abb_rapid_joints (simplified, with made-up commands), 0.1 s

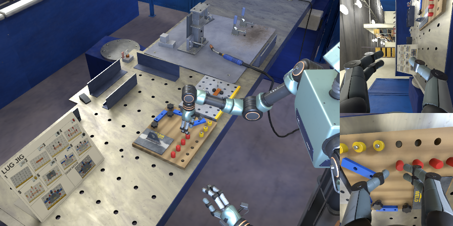R joints 29 13 80 12 -110 -62, 559 -330 70, 0 0 -100, 51 86 0, 30, tips 0 -24 145, 12 23 147, -12 23 146. L joints -15 42 117 125 -32 -85, 501 201 255, 65 -76 2, 5 2 -100, 55, tips 0 37 145, 12 -35 146, -12 -35 146. Torso joints 927. Base. Camera 589 884 1283, 4 -74 -67, -100 -3 -3
T_ROB_R: MoveAbsJ [29.5,13.3,79.8,12.1,-109.6,-61.8], v10, fine, tool0;
T_ROB_R: g_MoveTo 29.9;
T_ROB_R: Set_thumb [0.0,-24.3,144.9];
T_ROB_R: Set_index [11.5,22.8,146.5];
T_ROB_R: Set_middle [-11.5,22.6,146.4];
T_ROB_L: MoveAbsJ [-15.0,42.4,116.5,124.6,-31.7,-85.0], v10, fine, tool0;
T_ROB_L: g_MoveTo 55.1;
T_ROB_L: Set_thumb [0.0,36.7,145.4];
T_ROB_L: Set_index [11.5,-35.5,146.3];
T_ROB_L: Set_middle [-11.5,-35.5,146.3];
Set_torso [927.2];
Set_base [0.0,0.0,0.0];

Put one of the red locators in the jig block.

T_ROB_R: MoveAbsJ [29.6,11.7,78.6,10.7,-108.3,-61.7], v150, fine, tool0;
T_ROB_R: g_MoveTo 30.0;
T_ROB_R: Set_thumb [0.0,-24.4,144.9];
T_ROB_R: Set_index [11.5,22.8,146.4];
T_ROB_R: Set_middle [-11.5,22.7,146.3];
T_ROB_L: MoveAbsJ [-15.1,42.5,116.7,124.4,-31.6,-84.8], v10, fine, tool0;
T_ROB_L: g_MoveTo 55.5;
T_ROB_L: Set_index [11.5,-35.8,146.3];
T_ROB_L: Set_middle [-11.5,-35.8,146.3];
Set_base [0.0,0.1,0.0];
